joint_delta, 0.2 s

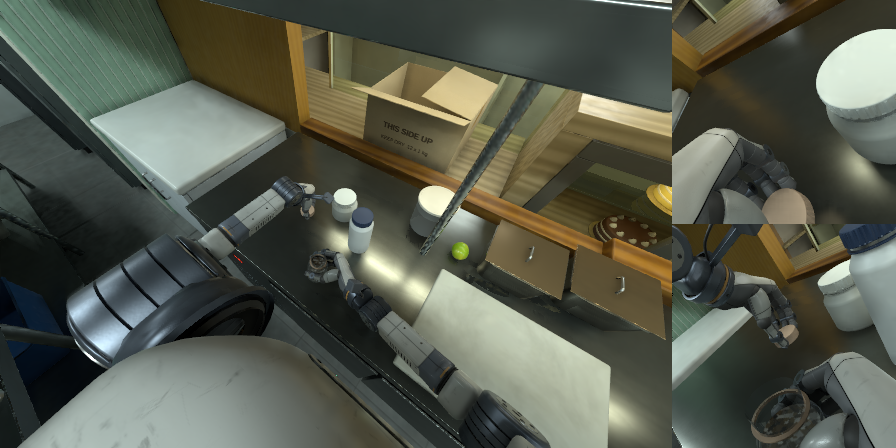R joints 28 1 -88 65 31 6 77, 279 266 62, -38 86 -35, 92 40 0, 35, tips 17 19 124, 21 66 125, 4 71 125, -13 73 121, -28 70 109. L joints -2 42 -1 90 21 -56 36, 433 415 50, 0 1 -100, -88 -48 -1, 39, tips 15 -18 124, 22 -71 126, 4 -74 125, -13 -67 121, -28 -68 109. Torso joints 719. Head 37 54. Camera 98 44 650, 46 35 -81, 61 -80 0

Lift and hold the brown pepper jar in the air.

R504529517548501475496485t497531491i499483495m500491497r501494499l503496500 L461539555603531458513485t501488499i499509498m500503500r500501500l500500500
